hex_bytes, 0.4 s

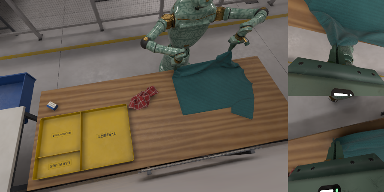R 258 1073 773, 0 100 5, 98 -1 18, 4. L 718 951 882, 0 100 0, -98 0 -18, 3. Base. Camera 1137, -2 91 42, 100 3 0

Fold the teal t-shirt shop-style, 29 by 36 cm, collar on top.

8FE80E8898067A0812FFF5CE8059477FF7A87F6FFF800800800
